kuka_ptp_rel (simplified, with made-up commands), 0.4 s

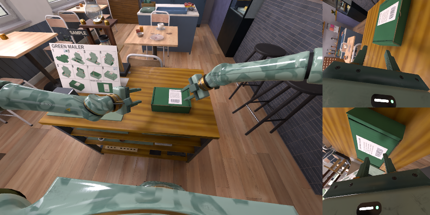R joints 111 29 -128 92 124 -29 108, 563 -79 927, 23 52 -82, -79 -40 -48, 39. L joints 101 58 -125 129 3 -45 37, 501 155 960, 75 -48 -46, -53 -2 -85, 50. Torso joints 318. Base. Head 6 53. Camera 148 7 1346, 60 6 -80, 10 -100 0

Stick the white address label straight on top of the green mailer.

R: PTP_REL {A1 2.48, A2 13.78, A3 4.00, A4 4.98, A5 3.05, A6 -10.01, A7 -4.65}
R: GRIP(50.1)
L: PTP_REL {A1 0.18, A2 0.04, A3 -0.03, A4 0.11, A5 0.17, A6 -0.03, A7 -0.08}
L: GRIP(50.2)
